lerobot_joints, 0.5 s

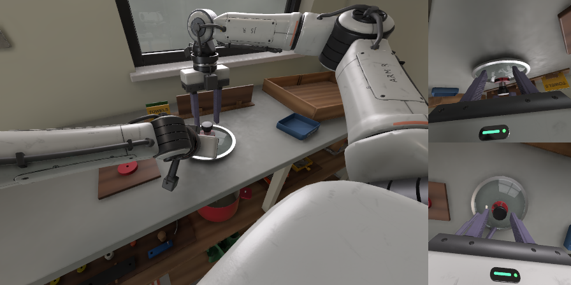R joints 127 54 -120 88 -69 92 46, 484 -353 93, 0 0 -100, -29 -96 0, 58. L joints 108 -15 -106 85 67 -42 65, 440 -293 37, 42 -58 -70, 81 59 0, 70. Torso joints 257. Camera 132 -58 377, 57 -53 -63, -68 -73 0
{"right_j1.pos": 127.2, "right_j2.pos": 53.6, "right_j3.pos": -120.3, "right_j4.pos": 87.6, "right_j5.pos": -68.9, "right_j6.pos": 92.1, "right_j7.pos": 45.7, "right_grip.pos": 46, "left_j1.pos": 107.5, "left_j2.pos": -14.8, "left_j3.pos": -106.3, "left_j4.pos": 84.5, "left_j5.pos": 67.3, "left_j6.pos": -42.3, "left_j7.pos": 64.6, "left_grip.pos": 55, "t1.pos": 257.5}

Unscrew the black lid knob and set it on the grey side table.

{"right_j1.pos": 126.7, "right_j2.pos": 53.6, "right_j3.pos": -121.7, "right_j4.pos": 88.2, "right_j5.pos": -69.1, "right_j6.pos": 90.0, "right_j7.pos": 66.5, "right_grip.pos": 46, "left_j1.pos": 106.5, "left_j2.pos": -15.2, "left_j3.pos": -107.0, "left_j4.pos": 84.1, "left_j5.pos": 66.8, "left_j6.pos": -42.0, "left_j7.pos": 64.8, "left_grip.pos": 55, "t1.pos": 256.8}
